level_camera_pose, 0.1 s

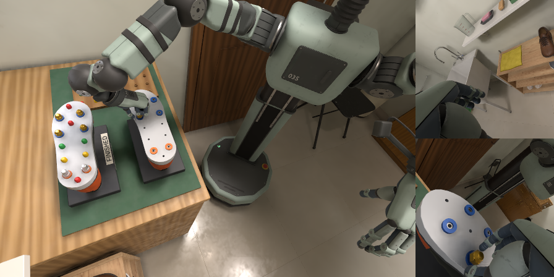R -136 545 407, 1 100 -1, 91 0 42, 16, tips 13 20 105, 12 60 105, 6 37 57, -8 35 51. L 349 357 76, 0 100 0, 38 0 92, 81, tips 13 10 103, 18 -89 104, 3 -89 105, -11 -90 102. Base. Camera 737, 13 84 52, 99 -15 0
R466636352501600499591500542016t500500500i500500500m500500500r500500500 L587589269500600500538500592081t500500500i500500500m500500500r500500500 B500500500

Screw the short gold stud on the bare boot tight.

R466636352500600499584500555014i500498500m500499505r500499504
